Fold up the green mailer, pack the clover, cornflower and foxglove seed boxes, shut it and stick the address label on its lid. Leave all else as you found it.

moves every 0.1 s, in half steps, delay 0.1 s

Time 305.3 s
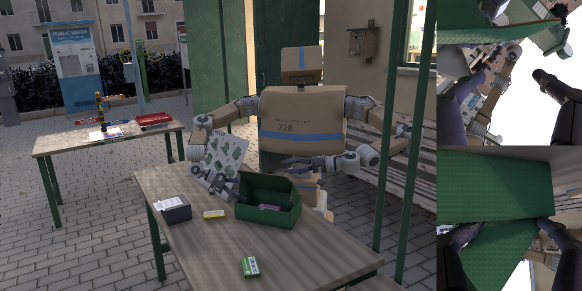C520 R516676572586549489519487597069t500460646i500546646e474614631 L558639548404509525476428435062t500539646i500461647e678620554

L470514475522490504500
Rt500496500i500497501 L475514476529490492500
Rt500496500i500498501 L482514478538492479500
L489512482542494472500
L492510488543496468500
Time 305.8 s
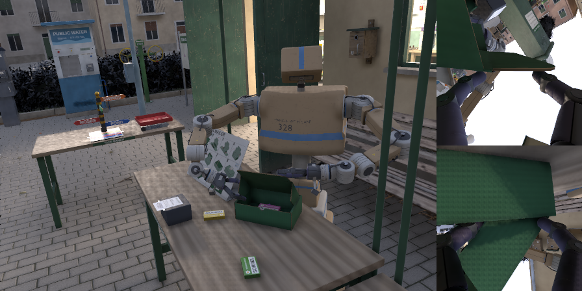C520 R516676572586549489519488597072t500458646i500546646e474614631 L552643542402504520481444420062t500539646i500461647e671625554

Rt500501500i500495501 L495510491543498468500
L496512495544498469500
L497516497544498469500
Rt500501500 L497516497542500470500
L500510500526500481500
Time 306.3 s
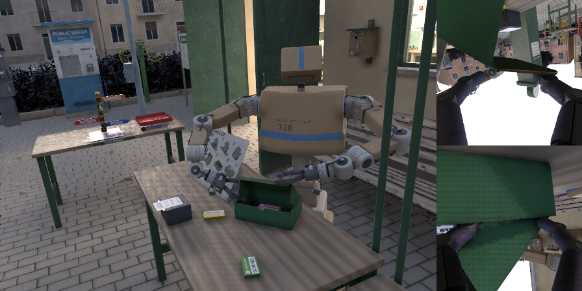C520 R516676572586549489520487597073t500457646i500546646e474614631 L550646539405522523474485405063t500540646i500461647e666620552

L501504502510500491500
hold
Lt500498500
L501504504504500499500
L500516500519496493500
